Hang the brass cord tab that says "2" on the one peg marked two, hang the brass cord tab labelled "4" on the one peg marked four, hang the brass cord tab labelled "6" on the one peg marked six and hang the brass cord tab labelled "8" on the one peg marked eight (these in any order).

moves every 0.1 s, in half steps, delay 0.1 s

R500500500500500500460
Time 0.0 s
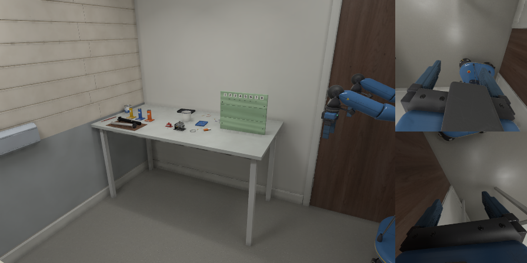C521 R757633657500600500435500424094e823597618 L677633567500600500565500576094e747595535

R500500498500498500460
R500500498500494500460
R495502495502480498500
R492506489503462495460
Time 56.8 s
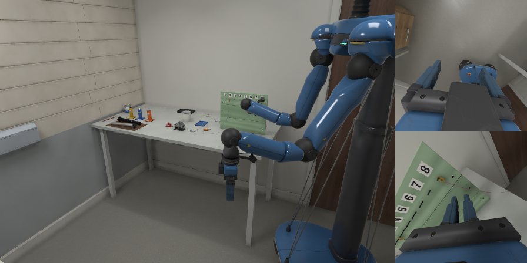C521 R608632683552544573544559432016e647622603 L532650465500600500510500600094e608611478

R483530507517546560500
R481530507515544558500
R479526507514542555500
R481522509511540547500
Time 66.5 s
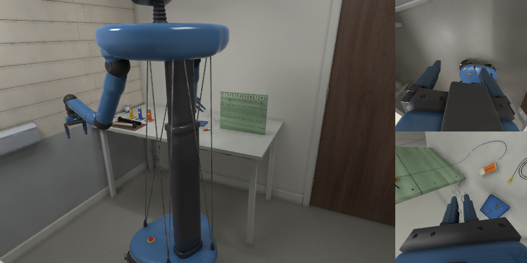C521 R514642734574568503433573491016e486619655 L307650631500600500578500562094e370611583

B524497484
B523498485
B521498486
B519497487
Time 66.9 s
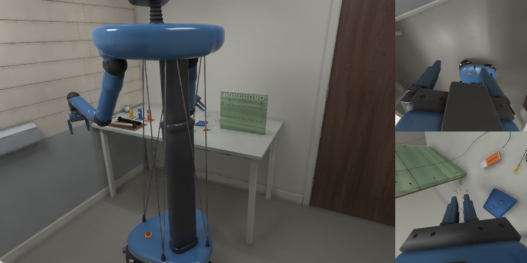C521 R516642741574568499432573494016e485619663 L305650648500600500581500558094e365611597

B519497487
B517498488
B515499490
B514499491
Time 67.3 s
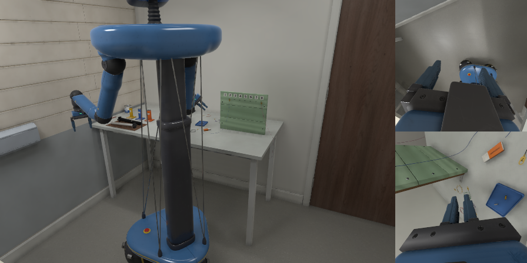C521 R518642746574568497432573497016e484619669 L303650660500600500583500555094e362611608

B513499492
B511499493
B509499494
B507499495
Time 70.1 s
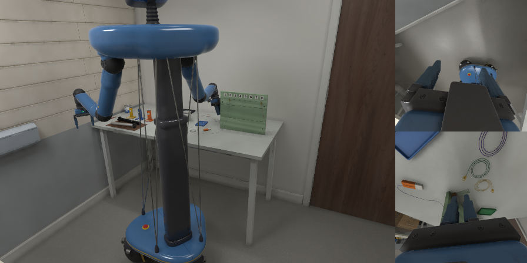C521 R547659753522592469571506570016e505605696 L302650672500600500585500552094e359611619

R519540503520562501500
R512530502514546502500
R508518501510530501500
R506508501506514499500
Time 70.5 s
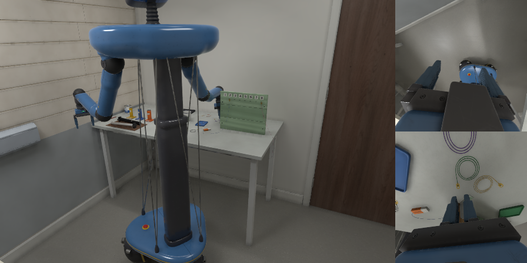C521 R551667754509596474594501535016e511603697 L303650672500600500585500552094e359611619

R502502500502504500500
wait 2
R500500500
hold
R500500500
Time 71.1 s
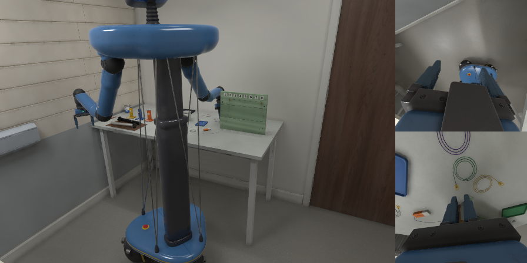C521 R551668754508597476595500531016e512603697 L302650672500600500585500552094e359611619

R498504500
R494508503
R492516503500502500500
R490522503
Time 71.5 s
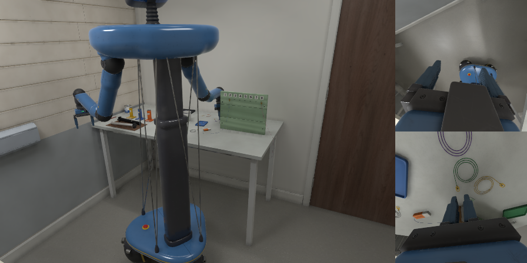C521 R551670754508597476595500531016e511602697 L302650672500600500585500552094e359611619

R492526501
R494526501
R496526501
R498524500
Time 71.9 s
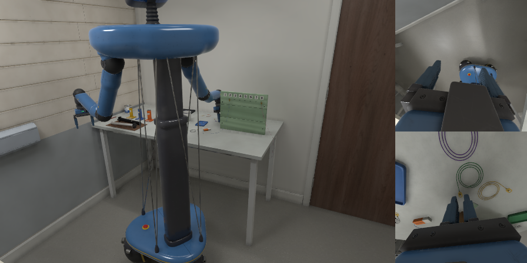C521 R549676755508597475595500530016e511602698 L302650672500600500585500552094e359611619

R500520500
R500512500
R500506500
hold
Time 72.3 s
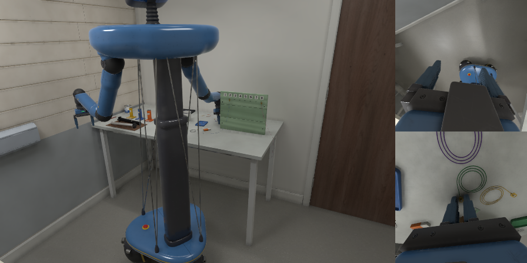C521 R549679755508597475595500530016e512600699 L303650672500600500585500552094e359611619

R500502500
R500502500500500502484
hold
hold
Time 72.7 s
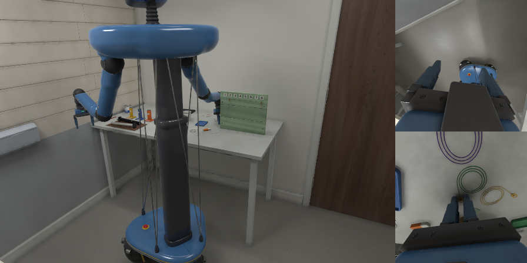C521 R549679755507597476595500530016e512600700 L302650672500600500585500552094e359611619

hold
hold
hold
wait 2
R498496500500502500500
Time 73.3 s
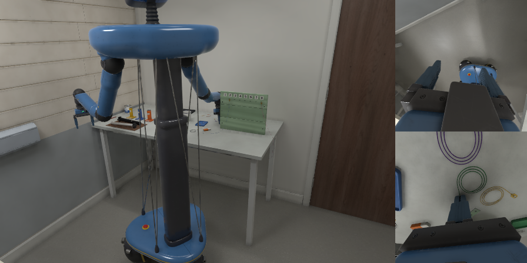C521 R549680755507597476595500530002e512600700 L302650672500600500585500552094e359611619

R496492503500506500500
R489486510500512500500
R482482515500518500500
R474486518498524500500
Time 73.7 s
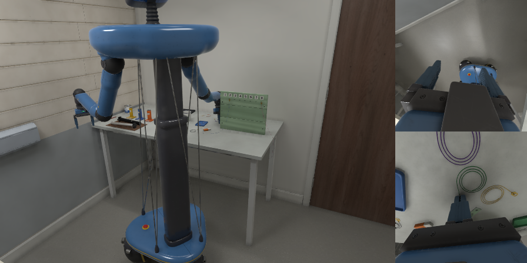C521 R548678756506597476597500526002e512600700 L303650672500600500585500552094e359611619

R473494520498526500500
R473502522500526500500
R475508522500524500500
R480512517500520500500
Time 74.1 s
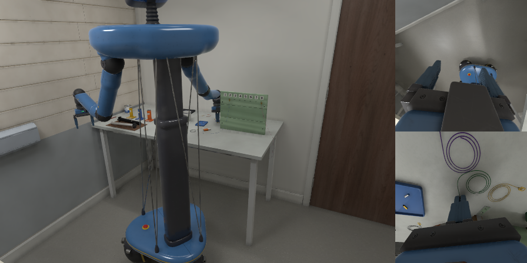C521 R542677760501597474600500507002e512595706 L302650672500600500585500552094e359611619

R488512512502514500500
R493510505
hold
hold
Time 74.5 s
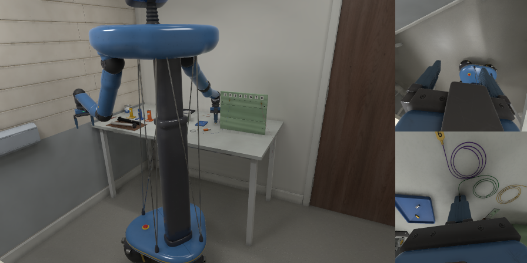C521 R539679763499597474600500496002e512589711 L302650672500600500585500552094e359611619

hold
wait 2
R502502500
hold
R502500500500502500500
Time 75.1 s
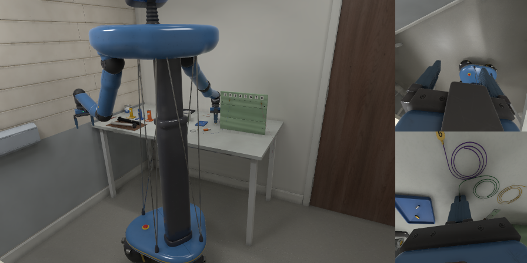C521 R539679763499597474600500496002e513588711 L302650672500600500585500552094e359611619

hold
hold
R500500500500500500514
hold
hold
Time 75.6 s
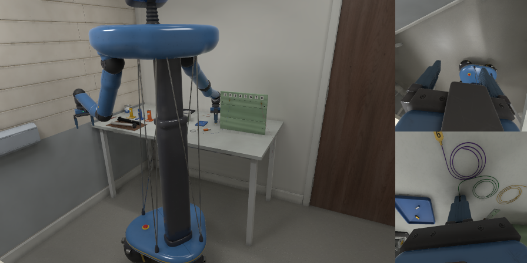C521 R539679763499597474600500495002e513587712 L302650672500600500585500552094e359611619

hold
hold
hold
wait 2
R502498500500494500500
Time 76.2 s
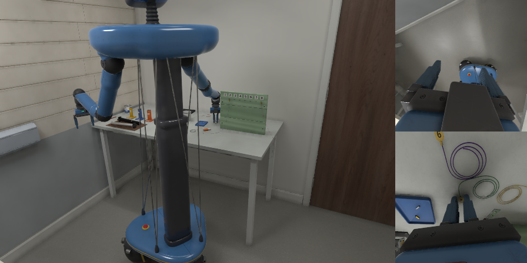C521 R539679763499597474600500495016e513587712 L302650672500600500585500552094e359611619

R502498500500488502500
R501494504501474506500
R501490506501456508500
R499486508499438510500
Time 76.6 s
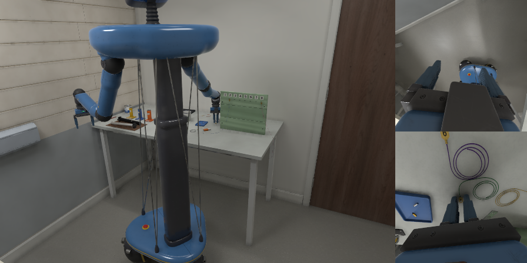C521 R539679763499597474600502506016e513588711 L303650672500600500585500552094e359611619

R499484508500424512500
R502482512500420514500
R503484510498418514500
R503484510500416514500
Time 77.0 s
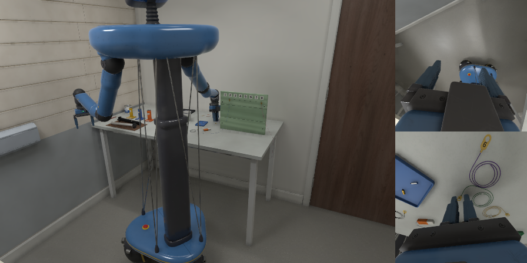C521 R539676765504597476582511557016e510591710 L302650672500600500585500552094e359611619

R503488506500418514500
R503490506502418514500
R503492508502418514500
R503496506504418512500
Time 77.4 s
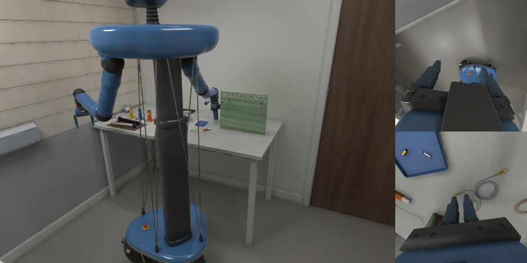C521 R540673767508598480530516594016e509595706 L302650672500600500585500552094e359611619

R503498504506418511500
R500500502506418511500
R501498504507418509500
R498498502509418509500
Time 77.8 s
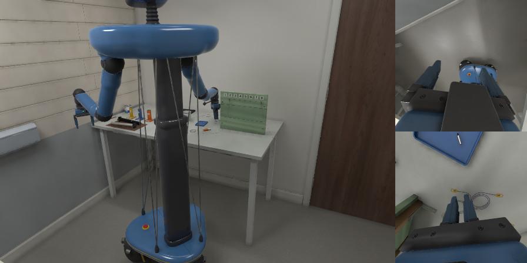C521 R540672769509599490468513594016e507601701 L302650672500600500585500552094e359611619

R498500502509418507500
R498500500511418504500
R498496498513420504500
R495496497513426504500
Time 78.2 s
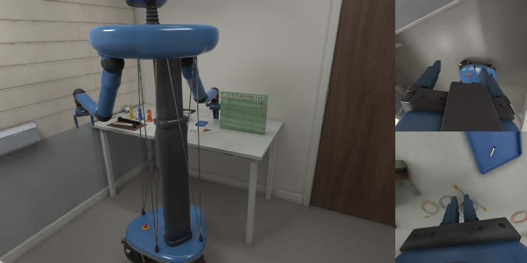C521 R540672769506600502418504557016e506606694 L302650672500600500585500552094e359611619

R496496499510434502500
R498498498508450499500
R500498498506468499500
R498500498504484499500
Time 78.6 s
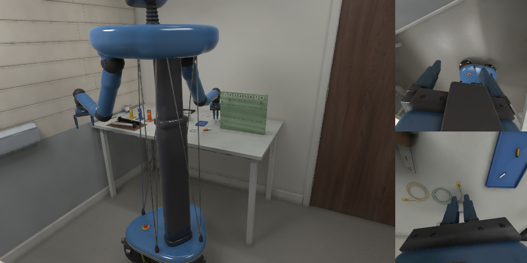C521 R539671769501599512401500511016e506610688 L303650672500600500585500552094e359611619

hold
hold
hold
R500506500
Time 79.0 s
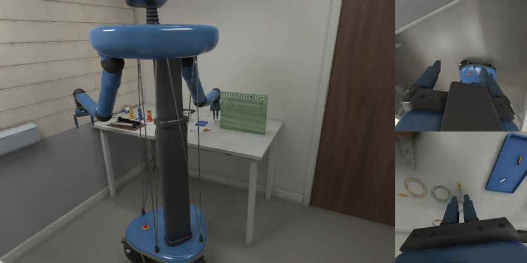C521 R539671768501599514400500504016e505611687 L302650672500600500585500552094e359611619

R500516498500498500500
R500526498
R500532498500498502500
R500528500
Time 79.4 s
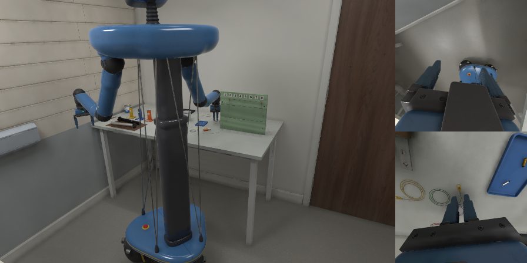C521 R539676768500599514400500503016e505611687 L302650672500600500585500552094e359611619

R500520498
R500512498
R500506498
R500502500
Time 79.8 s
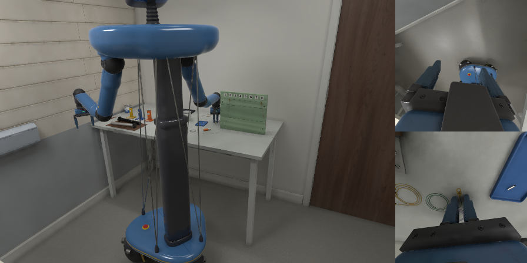C521 R539680768500599514400499503016e506610688 L303650672500600500585500552094e359611619

hold
R500500500500500500484
hold
hold
hold
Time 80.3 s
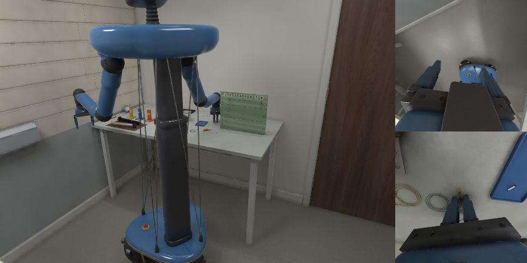C521 R539680768500599514400499503007e506610688 L302650672500600500585500552094e359611619

R500500500
hold
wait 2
R500494500498502500500
R500482500496506503500
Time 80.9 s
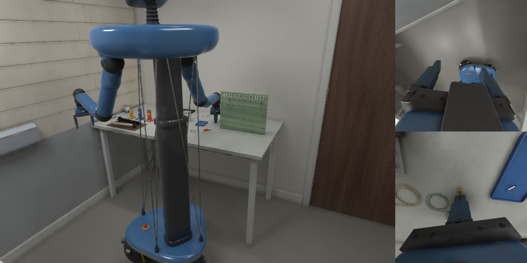C521 R539680768500599514400499503002e506610688 L302650672500600500585500552094e359611619

R498458500497514505500
R496434501495522509500
R493408507496530513500
R492388513500536516500
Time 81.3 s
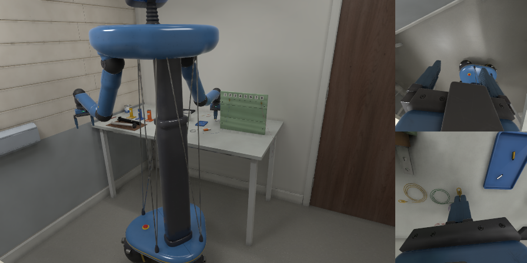C521 R538669768496599511401495516002e506610689 L302650672500600500585500552094e359611619

R492380517505538519500
R492378517507538523500
R496376517510540525500
R498374514514540528500
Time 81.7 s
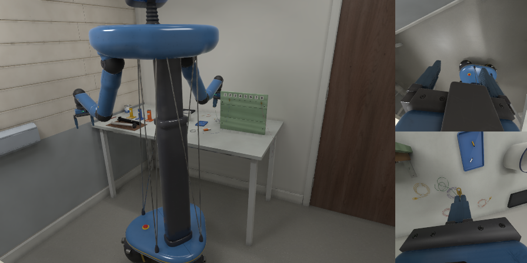C521 R536642772486597519412479543002e509607692 L302650672500600500585500552094e359611619

R500376512523540531500
R504380512529540534500
R505388509536538537500
R507398509540536537500
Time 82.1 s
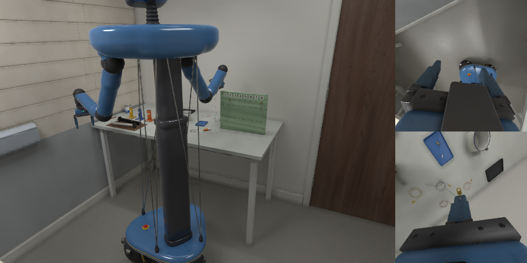C521 R537616775473587542436451560002e515605692 L302650672500600500585500552094e359611619

R507406507541532534500
R509410507545530534500
R511412506547530531500
R511412506547528529500
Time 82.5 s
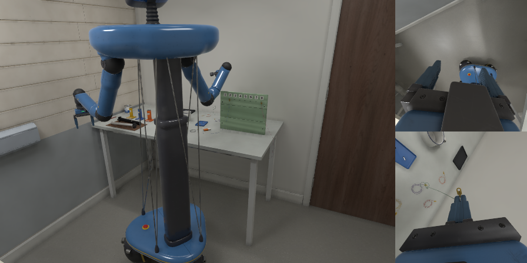C521 R538595776469560573467421551002e517608685 L303650672500600500585500552094e359611619

R511414506549528531500
R511416508549526533500
R512424512545524530500
R513436516538520527500
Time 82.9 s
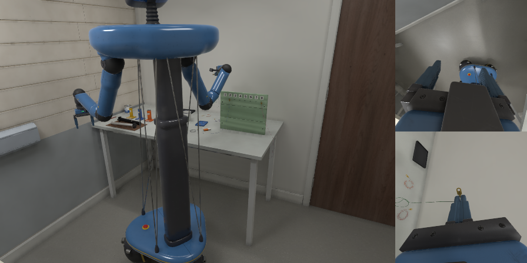C521 R541577778476524594495403523002e515613677 L302650672500600500585500552094e359611619

R508454515530516522500
R506472511520510513500
R505486507511506506500
hold
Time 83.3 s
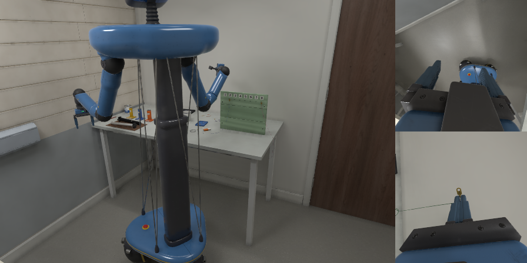C521 R542568781484503599509401504002e511615674 L302650672500600500585500552094e359611619

R500498500
hold
hold
hold
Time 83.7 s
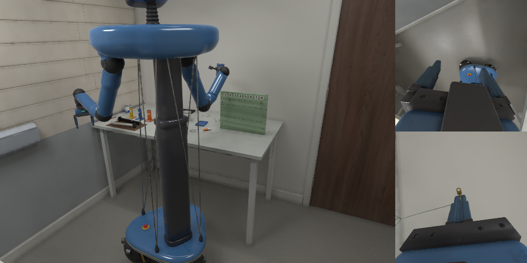C521 R542568781484502599510401503002e511615674 L303650672500600500585500552094e359611619

B500501500
B496507500
B490516500
B484526500
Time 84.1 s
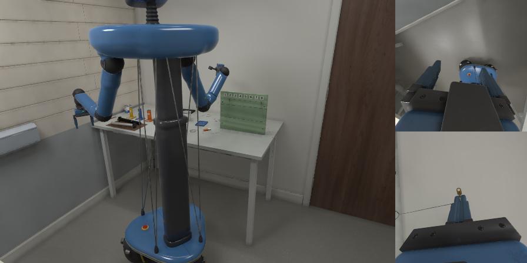C521 R542569780484502599510401504002e510615673 L302650671500600500585500552094e358611618

B480534500
B477539500
B477539500
B478536501
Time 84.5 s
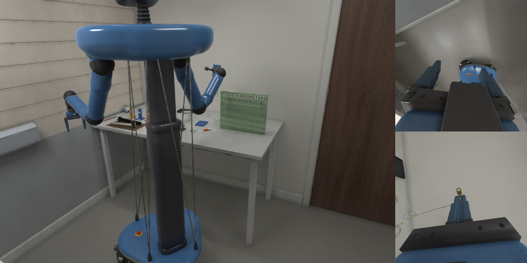C521 R533567763484502599510401503002e503615659 L293650654500600500585500552094e351611604

B482529501
B487521500
B494511499
hold
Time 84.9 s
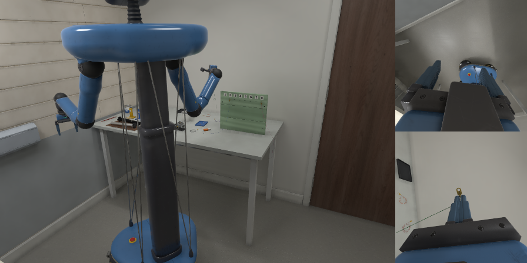C521 R526567750484502599510401503002e495615645 L286650641500600500585500552094e344611590

hold
hold
hold
hold
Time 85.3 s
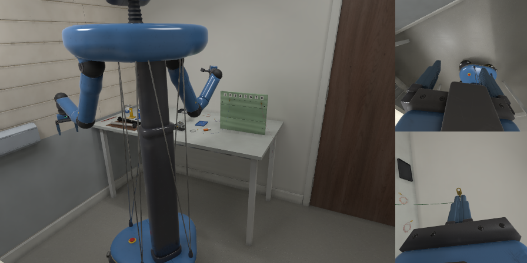C521 R527568752484502599510401504002e495615644 L287650643500600500585500552094e343611589

hold
hold
hold
hold
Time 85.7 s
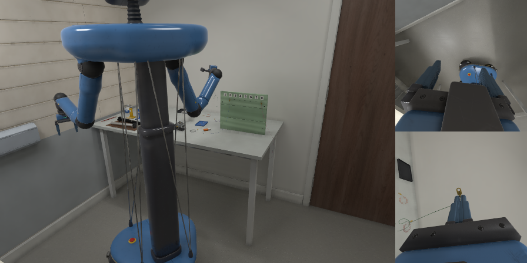C521 R526568751484502599510401503002e495615644 L286650642500600500585500552094e343611589

hold
R501496492500500502500
R499490480501502506500
R500484458504504514500
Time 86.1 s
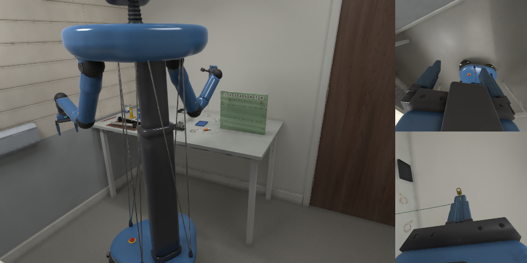C521 R526567750485502599511401503002e495615644 L287650642500600500585500552094e343611589

R502480433506506523500
R506478406505510532500
R510480387505512536500
R512486379506512540500
